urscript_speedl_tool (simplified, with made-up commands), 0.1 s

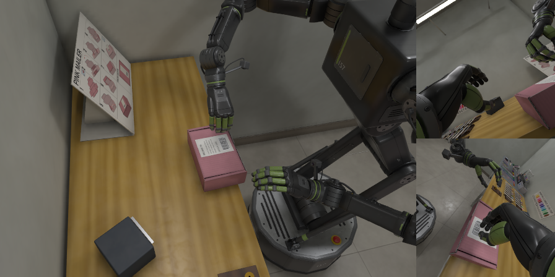R 82 795 715, 3 100 -8, 25 -8 -97, 7, tips 15 32 124, 21 55 125, 4 54 125, -12 58 122, -28 58 109. L 175 792 502, -94 35 3, 35 94 2, 50, tips 15 -14 125, 21 -79 125, 4 -79 125, -13 -79 122, -27 -82 110. Base. Camera 1680, 3 77 64, 100 -4 0

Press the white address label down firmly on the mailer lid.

right: speedl(in_tool([0.004, 0.055, 0.108, 0.05, -0.02, -0.07]), a=5)
right: rq_move(253)
right: set_thumb([0.000, 0.013, 0.000])
right: set_index([0.000, 0.000, 0.000])
right: set_middle([0.000, 0.000, 0.000])
right: set_ring([0.000, -0.015, 0.000])
right: set_little([0.000, -0.016, 0.000])
left: speedl(in_tool([0.000, 0.000, 0.000, 0.00, 0.00, 0.00]), a=5)
left: rq_move(121)
left: set_thumb([0.000, 0.000, 0.000])
left: set_index([0.000, 0.000, 0.000])
left: set_middle([0.000, 0.000, 0.000])
left: set_ring([0.000, 0.000, 0.000])
left: set_little([0.000, 0.000, 0.000])
set_base([0.000, 0.000, 0.00])
